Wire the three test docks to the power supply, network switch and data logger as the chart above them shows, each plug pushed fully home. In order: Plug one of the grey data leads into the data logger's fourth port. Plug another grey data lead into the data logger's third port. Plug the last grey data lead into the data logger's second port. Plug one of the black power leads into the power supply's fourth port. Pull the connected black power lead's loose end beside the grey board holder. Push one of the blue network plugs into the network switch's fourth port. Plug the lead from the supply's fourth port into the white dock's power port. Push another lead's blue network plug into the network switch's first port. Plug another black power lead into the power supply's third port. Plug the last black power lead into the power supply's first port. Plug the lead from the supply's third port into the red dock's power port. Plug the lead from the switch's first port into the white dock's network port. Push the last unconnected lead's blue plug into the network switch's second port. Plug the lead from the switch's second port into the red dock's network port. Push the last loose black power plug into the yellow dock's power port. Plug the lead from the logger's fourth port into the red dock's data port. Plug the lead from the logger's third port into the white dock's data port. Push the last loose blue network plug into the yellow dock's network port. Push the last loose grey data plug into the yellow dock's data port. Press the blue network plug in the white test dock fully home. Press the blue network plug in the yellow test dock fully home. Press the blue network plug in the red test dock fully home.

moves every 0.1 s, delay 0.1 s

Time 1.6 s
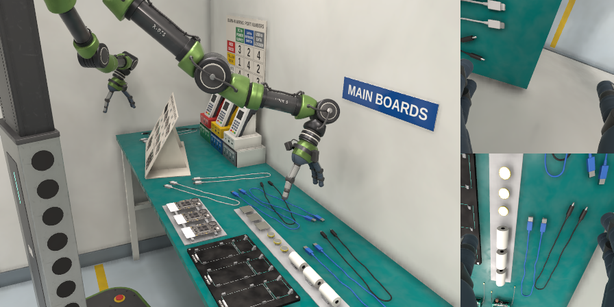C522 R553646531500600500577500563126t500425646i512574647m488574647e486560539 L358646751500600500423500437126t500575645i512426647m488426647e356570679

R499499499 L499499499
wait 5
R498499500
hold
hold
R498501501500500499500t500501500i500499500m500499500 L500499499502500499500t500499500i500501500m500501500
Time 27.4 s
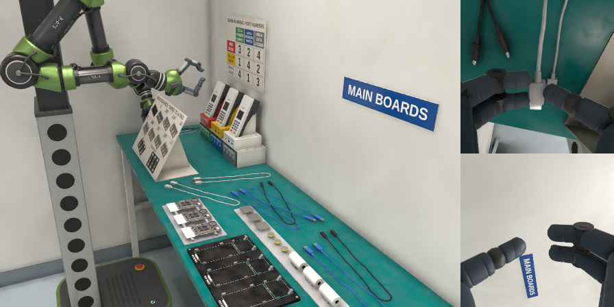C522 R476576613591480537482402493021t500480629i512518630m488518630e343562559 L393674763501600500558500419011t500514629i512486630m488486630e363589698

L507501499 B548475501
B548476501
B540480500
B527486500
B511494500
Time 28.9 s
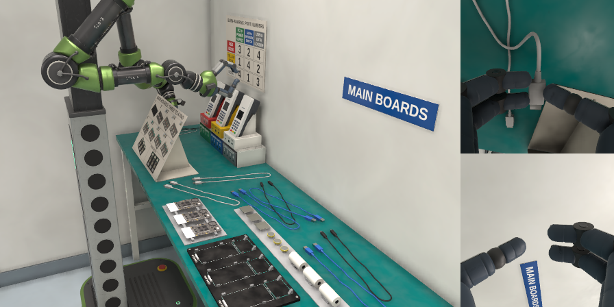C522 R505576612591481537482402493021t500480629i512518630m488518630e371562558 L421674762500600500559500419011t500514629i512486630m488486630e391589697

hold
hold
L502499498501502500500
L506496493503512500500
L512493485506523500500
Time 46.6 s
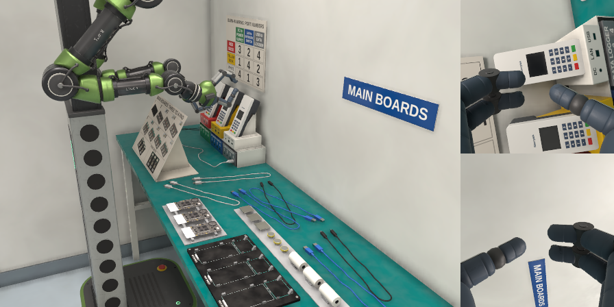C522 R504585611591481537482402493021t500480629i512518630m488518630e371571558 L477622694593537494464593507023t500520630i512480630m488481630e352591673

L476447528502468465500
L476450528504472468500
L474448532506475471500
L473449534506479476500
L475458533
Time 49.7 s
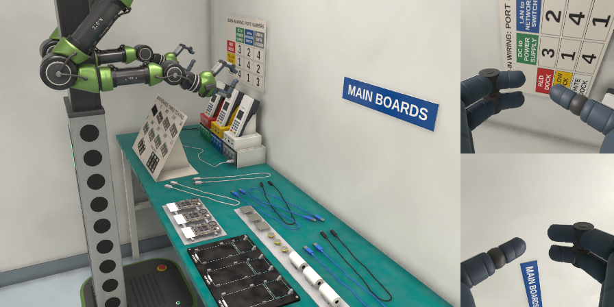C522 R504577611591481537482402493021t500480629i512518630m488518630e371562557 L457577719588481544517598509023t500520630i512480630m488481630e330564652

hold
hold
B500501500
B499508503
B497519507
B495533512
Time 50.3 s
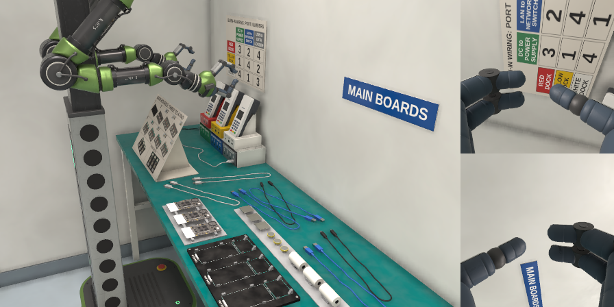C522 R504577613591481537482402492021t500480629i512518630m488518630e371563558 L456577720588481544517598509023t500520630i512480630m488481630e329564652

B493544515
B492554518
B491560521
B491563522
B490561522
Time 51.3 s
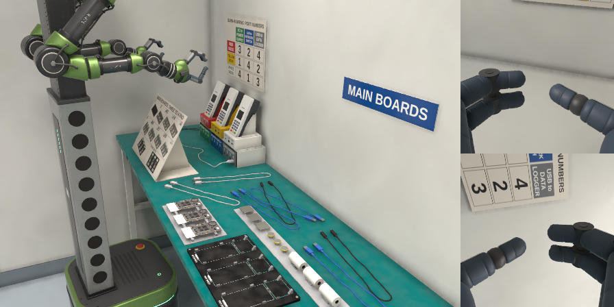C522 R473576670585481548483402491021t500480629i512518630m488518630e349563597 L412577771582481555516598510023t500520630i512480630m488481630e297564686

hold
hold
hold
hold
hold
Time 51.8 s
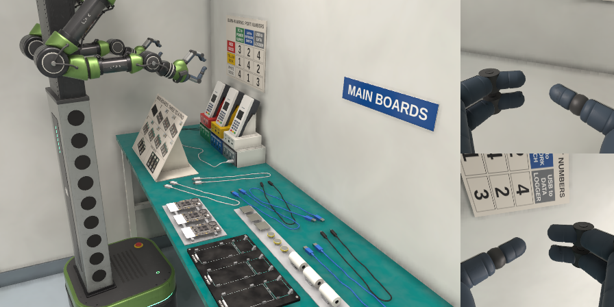C522 R473577671585481549484402490021t500480629i512518630m488518630e347563601 L412577771581481555515598511023t500520630i512480630m488481630e294564688

hold
R497509502498504504500
R498518499496508509500
R499524495495512511500
R501528491495516513500
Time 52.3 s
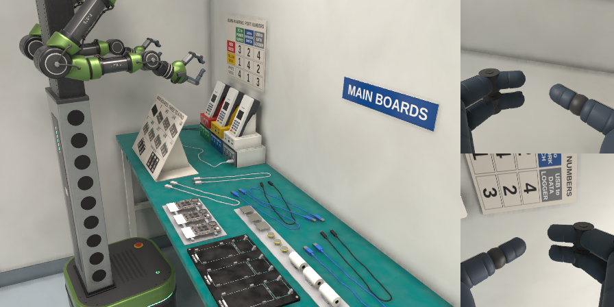C522 R471581672588487545489401494021t500480629i512518630m488518630e351563594 L411577772581481555516598511023t500520630i512480630m488481630e294564688

R503539488494522518500
R505550485494527523500
R508557483494530527500
R510558482496532530500
R512555482498532532500
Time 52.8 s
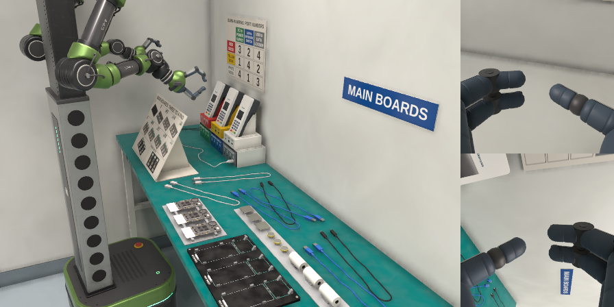C522 R473597666597513519513401501021t500480629i512518630m488518630e373570585 L411577771581481555515598511023t500520630i512480630m488481630e294564688

R515550481501533532500
R517544479505532532500
R517539478508532531500
R517536477511532530500
R515534477513532529500
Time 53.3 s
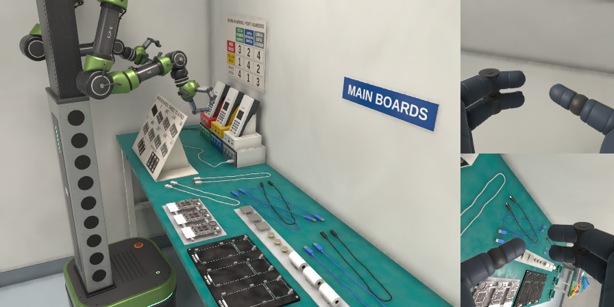C522 R478619657581554477552416484021t500480629i512518630m488518630e379584610 L411577772581481555515598511023t500520630i512480630m488481630e294564688

R512534476516532528500
R507534476518532526500
R502537475520532524500
R495541476522532521500
R488546476524531519500
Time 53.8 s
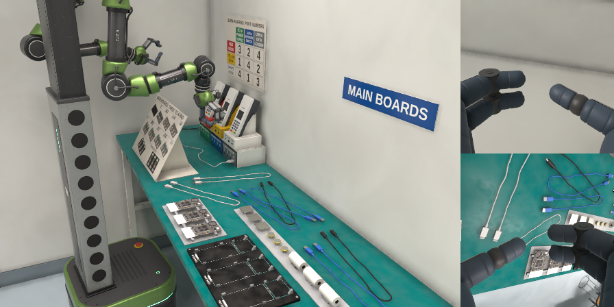C522 R482634647537586465562449441021t500480629i512518630m488518630e391590629 L411577772581481555515598511023t500520630i512480630m488481630e294564688

R480552478525530516500
R475555481524528513500
R471557484521524509500
R470556486517519506500
R471552488512514504500
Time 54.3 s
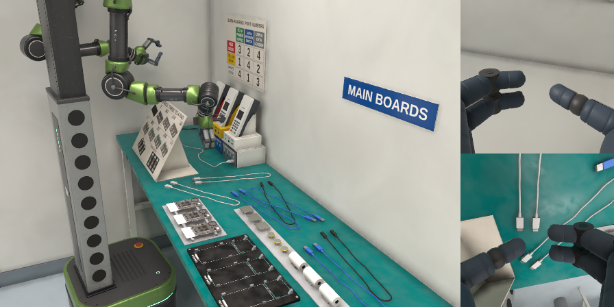C522 R472659638503600492534491407021t500480629i512518630m488518630e392590635 L411577772581481555515598511023t500520630i512480630m488481630e294564688

R476546490507508502500
R483535493
R490521496
R496509498
hold
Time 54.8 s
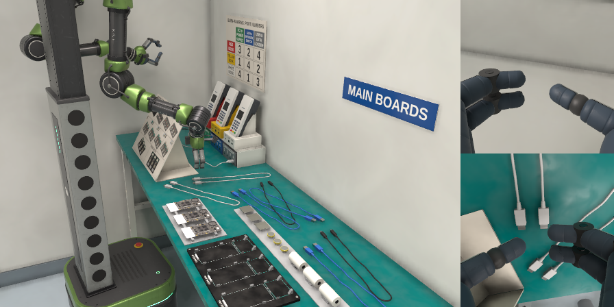C522 R464675634500600500525500403021t500480629i512518630m488518630e391590638 L411577772581481555515598511023t500520630i512480630m488481630e294564688

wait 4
R501500500
hold
hold
hold
R502515497500502500500
R504530495500503500500
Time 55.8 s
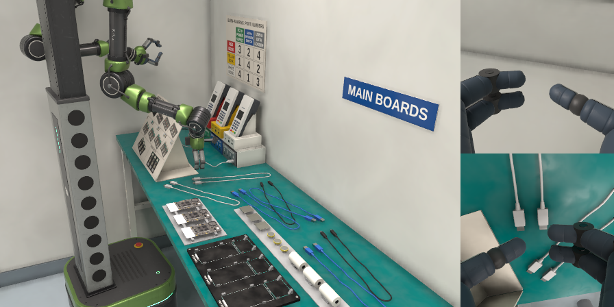C522 R465675634500600500526500403021t500480629i512518630m488518630e391590638 L411577772581481555515598511023t500520630i512480630m488481630e294564688

R504541494
R503540495500502500500
R502533497
R501525498
R499515500
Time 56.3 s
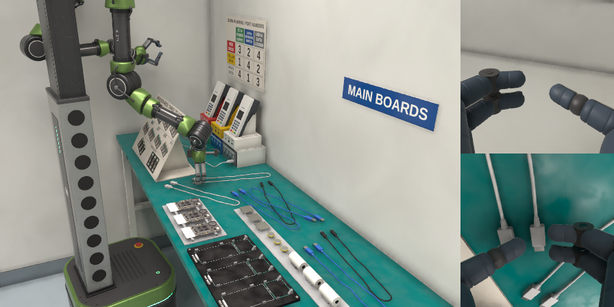C522 R466689632500600500522500403021t500480629i512518630m488518630e398591636 L411577772581481555515598511023t500520630i512480630m488481630e294564688

hold
hold
hold
hold
Rt500504501i500495501m500495501
R500500500
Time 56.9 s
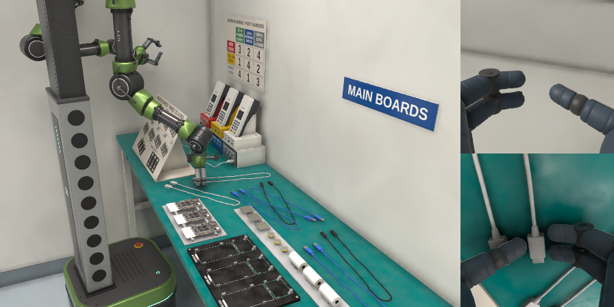C522 R466693632500600500522500403020t500481629i512518630m488518630e400591636 L411577772581481555515598511023t500520630i512480630m488481630e294564688

Rt500504501i500495500m500495500
Rt500505500i500494499m500494499
Rt500501499i500499499m500499499
Rt500503498i500498499m500498499
Rt500504497
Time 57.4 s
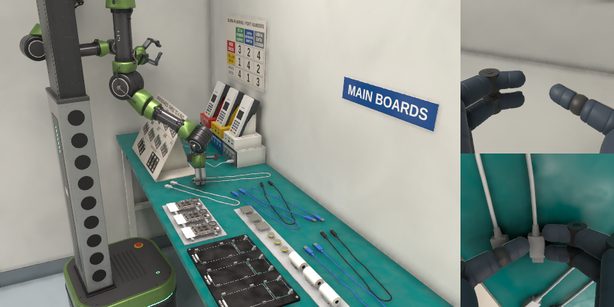C522 R466692632500600500522500403012t500484630i512513631m488513631e400591636 L411577772581481555516598511023t500520630i512480630m488481630e294564688

Ri500497499m500497499
hold
Rt500503499
R500498500t500502500i500498499m500498499
R500495500
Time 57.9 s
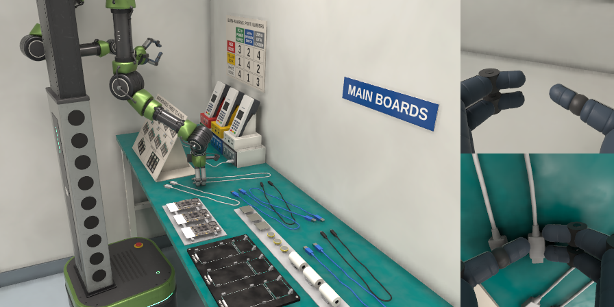C522 R466693632500600500522500403012t500485629i512513631m488513631e400591636 L411577772581481555515598511023t500520630i512480630m488481630e294564688

R500490500
R500484500
R500479500
R500474500
R499474501
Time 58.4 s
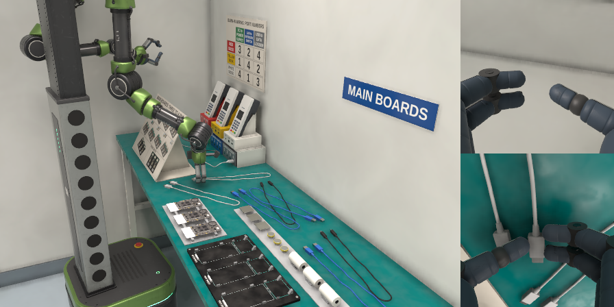C522 R466689632500600500522500403012t500484630i512513631m488513631e398591636 L411577772581481555515598511023t500520630i512480630m488481630e294564688

R499475500
R499482500
hold
R500496500
hold
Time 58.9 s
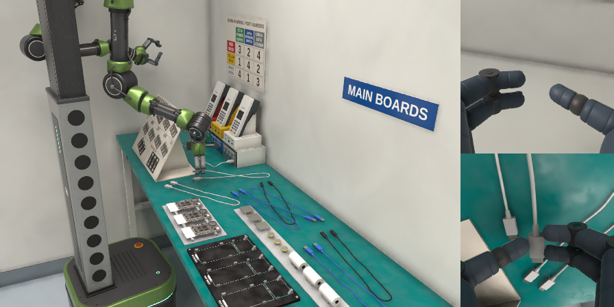C522 R466679632500600500522500403012t500484630i512513631m488513631e394590638 L411577772581481555516598511023t500520630i512480630m488481630e294564688

hold
hold
R505492515500488500500t500505497i500497499m500497499
R510483530500475500500t500507496i500496498m500496498
R517476546499465498500
R521474555499461495500i500495498m500495498
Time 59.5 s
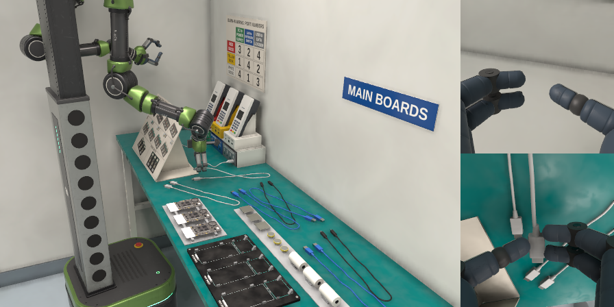C522 R467677636500600500533500406011t500485629i512513631m488513631e394590636 L411577772581481555515598511023t500520630i512480630m488481630e294564688

R524473559498460489500t500507496i500494497
R526472558498460485500m500494497
R523473551498459482500t500508496i500493497
R520474544498458481500
R516476535498457481500t500507496
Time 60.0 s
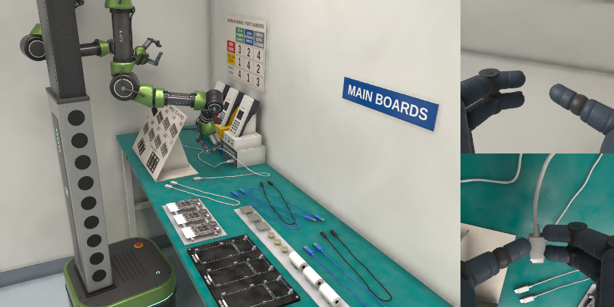C522 R476667657513599499574490434011t500486628i512513631m488513631e399591633 L411577772581481555515598511023t500520630i512480630m488481630e294564688

R513478527496457483500
R510481520495457486500
R508484515493456488500
R506487512492456490500
R503491509490455492500
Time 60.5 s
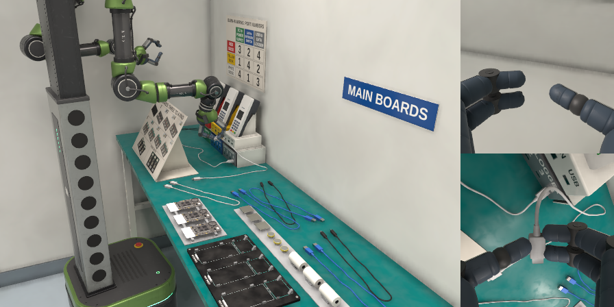C522 R483657671536593511593465496010t500486628i512513631m488513631e400591632 L411577772581481555515598511023t500520630i512480630m488481630e294564688

R501494507488456493500
R500497506487456494500
R499500505487456495500
R498503504487456497500
R496507505486456498500
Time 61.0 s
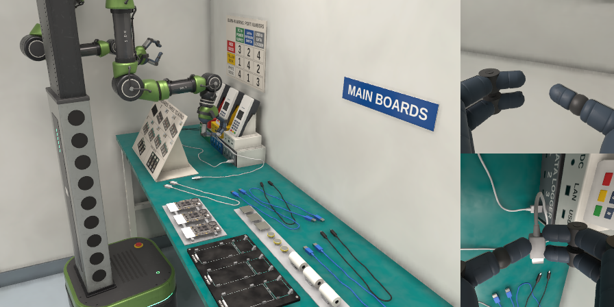C522 R484655674535592520571460558010t500486628i512513631m488513631e402591632 L411577772581481555515598511023t500520630i512480630m488481630e294564688

R495512505485456500500
R495519507484456503500t500506497i500492496
R495526509483457506500
R496535513481459510500
R497544517479462512500
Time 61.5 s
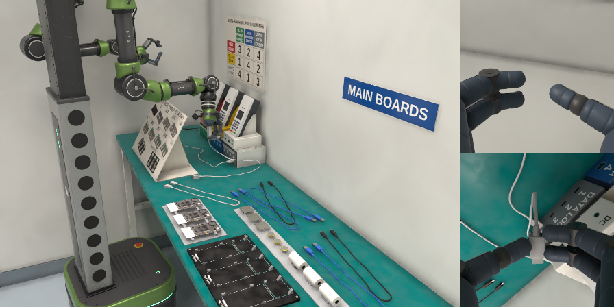C522 R482661676521596518520478595010t500486628i512513631m488513631e405591633 L411577772581481555515598511023t500520630i512480630m488481630e294564688

R500552519480463512500
R505556519483465509500
R510551514489468505500
R513541508495473502500
R510526502498482501500
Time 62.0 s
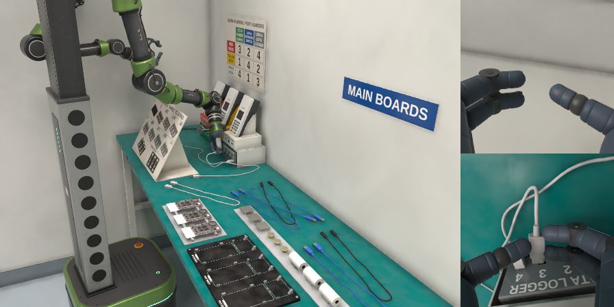C522 R483682683502600497469503595010t500486628i512513631m488513631e420589648 L411577772581481555515598511023t500520630i512480630m488481630e294564688

hold
hold
R499500499501499499500t500504499i500494496m500495498
hold
hold
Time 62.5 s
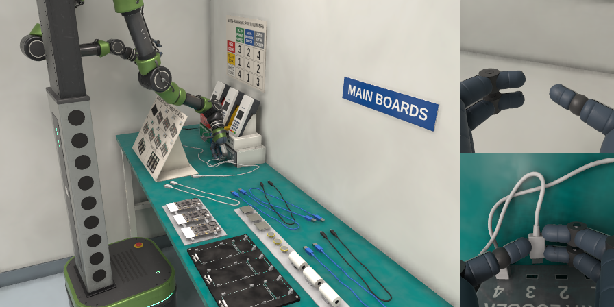C522 R485688684502600496454504589010t500486628i512513631m488513631e424588651 L411577772581481555515598511023t500520630i512480630m488481630e294564688

hold
R504499499501500500500
R509499499502500500500
R513499499503500499500
R514499499504500499500
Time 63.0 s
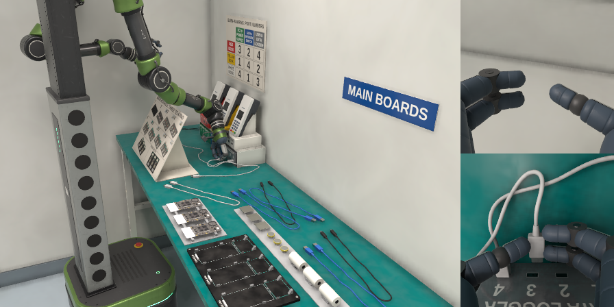C522 R486688684502600497454503589011t500485629i512513631m488513631e424588651 L411577772581481555515598511023t500520630i512480630m488481630e294564688

hold
R505499500
hold
hold
hold
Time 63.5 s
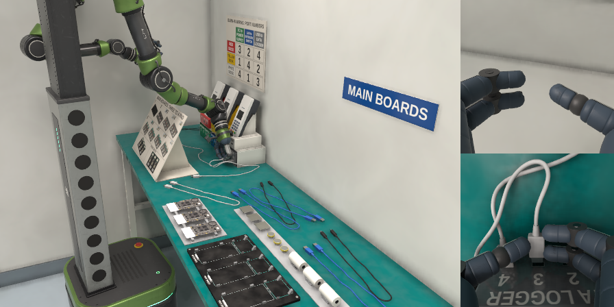C522 R490688684503600501454501589011t500485629i512513631m488513631e425587651 L411577772581481555515598511023t500520630i512480630m488481630e294564688

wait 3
R499500499
hold
hold
R500499500499499499500
Ri500495497m500497498
R502499502498499499500t500504498
R504500502499500499500
R505500502
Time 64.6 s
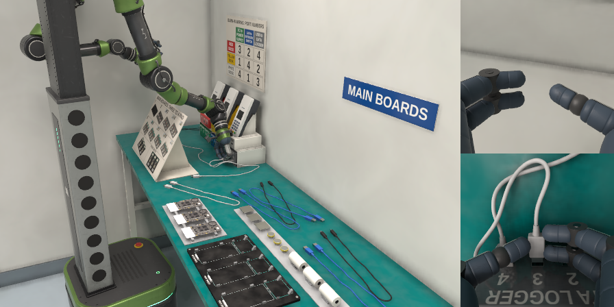C522 R490688684504600499453502588011t500485629i512513631m488513631e425587651 L411577772581481555515598511023t500520630i512480630m488481630e294564688

R505500502i500496498
hold
hold
Ri500495497
Rt500505497i500494497m500496498
Rt500506497
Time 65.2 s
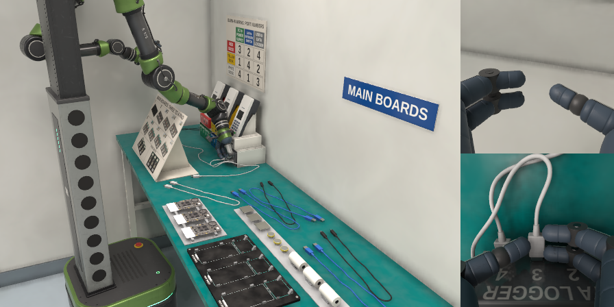C522 R492688685504600499453503588011t500485629i512513631m488513631e427587653 L411577772581481555515598511023t500520630i512480630m488481630e294564688

hold
R502499501
R504498502
R505498502
hold
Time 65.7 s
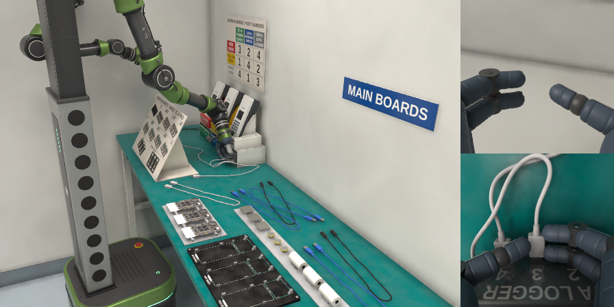C522 R492688685504600499453503588011t500485629i512513631m488513631e427586653 L411577772581481555515598511023t500520630i512480630m488481630e294564688

hold
hold
R501499501t500503499i500497499m500498499
R500500500t500499500i500499500m500499500
R499502499503500497500t500498500i500502500m500502500
R499505498504500494500t500497500i500503500m500503500
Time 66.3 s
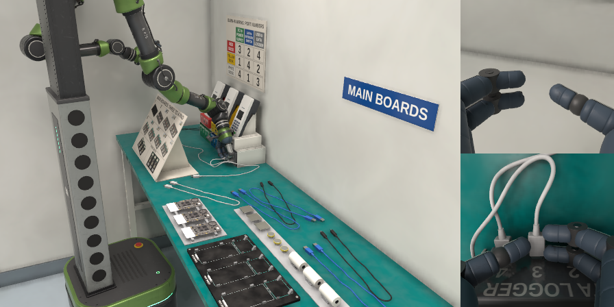C522 R492688685504600499453503588011t500485629i512514631m488513631e427586653 L411577772581481555515598511023t500520630i512480630m488481630e294564688

R499505498504500494500t500496500i500504500m500504500
Ri500504500m500504500
Rt500495501
Rt500495501
hold
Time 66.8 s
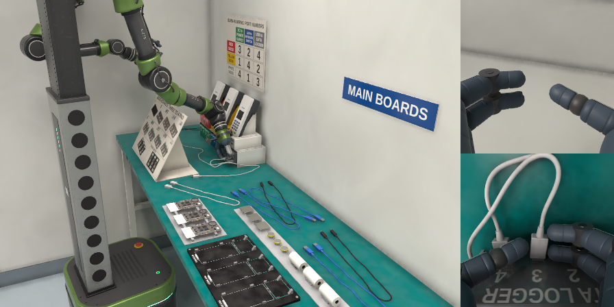C522 R492689685510599503453502588018t500483628i512518631m488518631e424588651 L411577772581481555515598511023t500520630i512480630m488481630e294564688

Rt500495502
Rt500495502
Rt500497503i500498500m500498500
Rt500502502i500495500m500495500
Rt500503502i500495500m500495500
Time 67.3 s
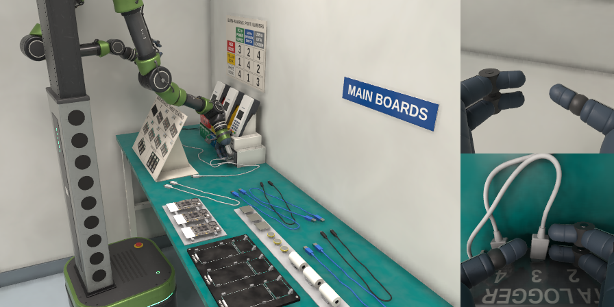C522 R492689685510599503453502588020t500482628i512519631m488518631e424588650 L411577772581481555515598511023t500520630i512480630m488481630e294564688

Rt500504501i500495500m500495500
Rt500504501i500501500m500499500
Rt500501500i500499499m500498499
Rt500505496i500494497m500494497
Rt500510492i500489494m500490494
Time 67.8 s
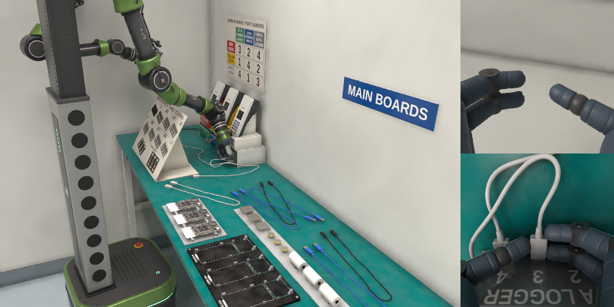C522 R492689685510599503453502588012t500486630i512516631m488515631e424588650 L411577772581481555515598511023t500520630i512480630m488481630e294564688

Rt500512491i500488494m500488493
R501499500i500490495m500489494
R503497500501500500500t500511494m500488495
R506496501502500500500
R508495502
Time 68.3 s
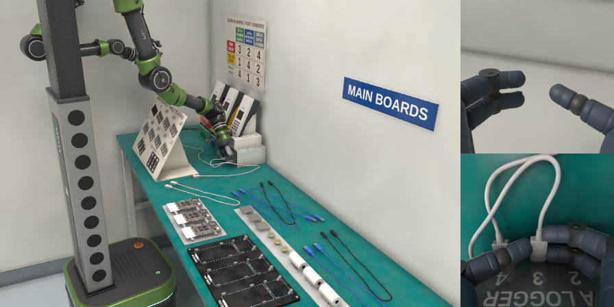C522 R492689685510599503453502588008t500488627i512513629m488514630e424588650 L411577772581481555515598511023t500520630i512480630m488481630e294564688

R510496503502501500500m500488494
R511497503
R513498504
R514497505
R514497505
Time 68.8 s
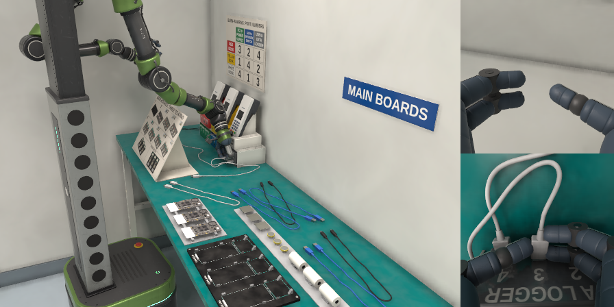C522 R493689685509600505454500589008t500488628i512513629m488514631e425587650 L410577772581481555516598511023t500520630i512480630m488481630e294564688

hold
hold
R505498502
R500499500
R498500499
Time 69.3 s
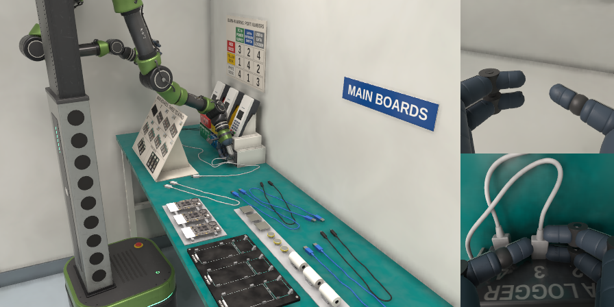C522 R493689685509600505454500589008t500488628i512513629m488514631e426587651 L411577772581481555516598511023t500520630i512480630m488481630e294564688

R497500499
Rt500511493i500490496
R498499499500500500500
hold
hold
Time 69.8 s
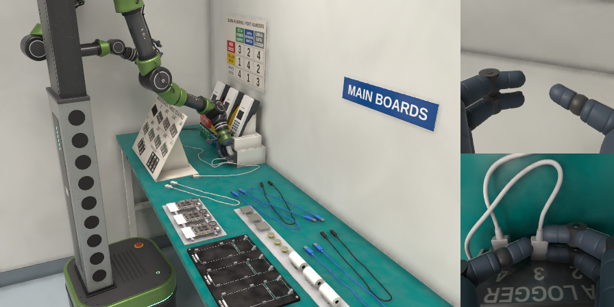C522 R493689685509599505454500589008t500488628i512513630m488514631e424588650 L412577772581481555515598511023t500520630i512480630m488481630e294564688

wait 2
Rt500510493i500491495m500489494
Rt500503498i500497498m500496497
Rt500495501i500504500m500503499
Rt500492502i500507501m500506500
Rt500491502i500507501
Rt500492502m500504500
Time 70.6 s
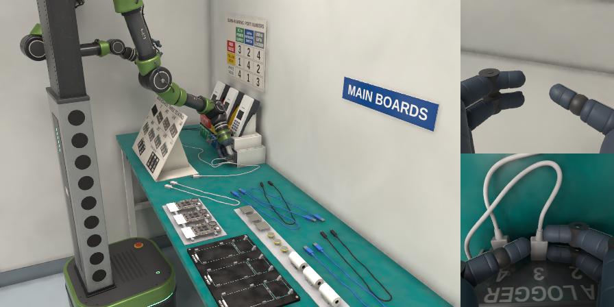C522 R493689685509599505454500589014t500485628i512515630m488516630e424588650 L411577772581481555515598511023t500520630i512480630m488481630e294564688

Rt500493502i500502500m500501500
Rt500493502
R498498497
R495494496t500494502
R491488494t500494502
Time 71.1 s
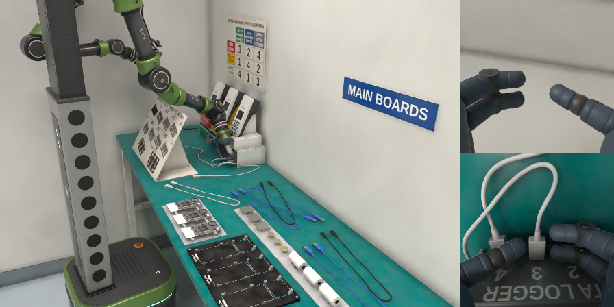C522 R492688685510599505454500589023t500480629i512520631m488520631e424588650 L411577772581481555515598511023t500520630i512480630m488481630e294564688

R485481492
R485480493t500499501
R489485495t500503499
Rt500505499
hold
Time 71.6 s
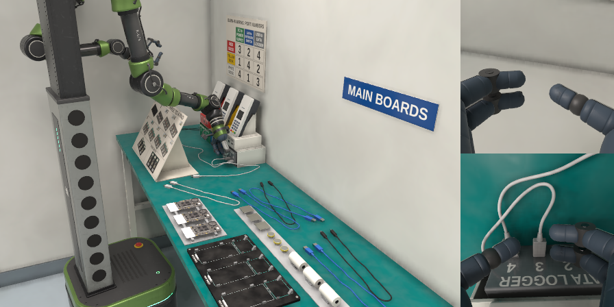C522 R488682683510599505454500589027t500475631i512520631m488519631e416590643 L411577772581481555515598511023t500520630i512480630m488481630e294564688

hold
hold
hold
hold
R499496490500512500500
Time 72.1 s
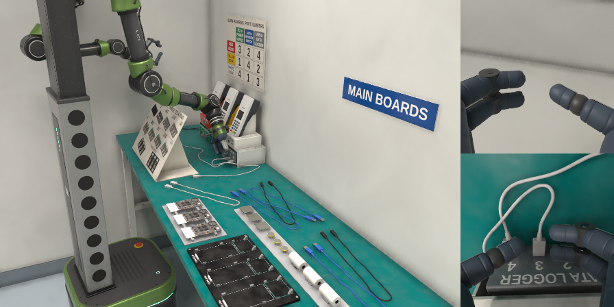C522 R488682683509599505454500589023t500479630i512520631m488519631e416590643 L411577772581481555515598511023t500520630i512480630m488481630e294564688

R500493479500525501500
R502491463500537501500
R505492451500543501500
R507492442500545501500
R507492438501546501500
